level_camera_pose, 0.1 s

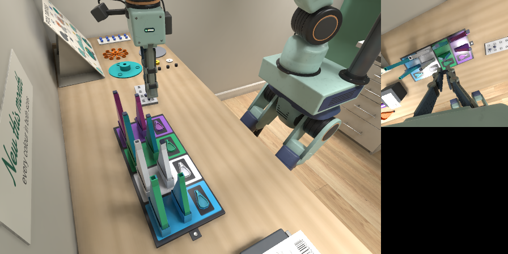R -86 299 454, -1 100 0, -32 -1 95, 11. Base. Camera 543, 2 68 73, 100 -3 0
R478575364499600500468499595011 B500500500

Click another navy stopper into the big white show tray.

R477572349500600501460499592009
